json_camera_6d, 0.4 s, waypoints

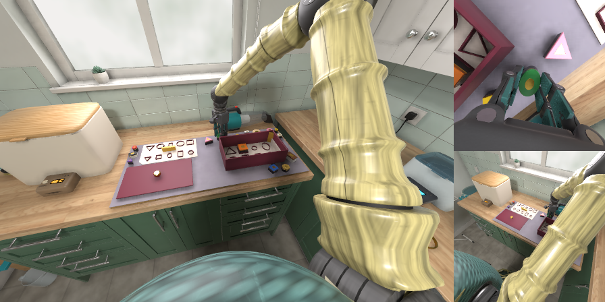R -34 -96 878, 0 74 67, -67 -50 55, 35. Base. Head -20 42. Camera 581, 0 -74 -67
{"arm": {"position": [-0.034, -0.096, 0.878], "rotation": [-0.744, 0.447, -0.496, -0.668, -0.502, 0.550], "gripper": 0.035}, "base": [0.000, 0.000, 0.000], "head": [-0.354, 0.736]}

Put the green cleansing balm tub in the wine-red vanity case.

{"arm": {"position": [-0.030, -0.149, 0.829], "rotation": [-0.724, 0.467, -0.508, -0.690, -0.484, 0.538], "gripper": 0.025}, "base": [0.000, 0.000, 0.000], "head": [-0.354, 0.736]}
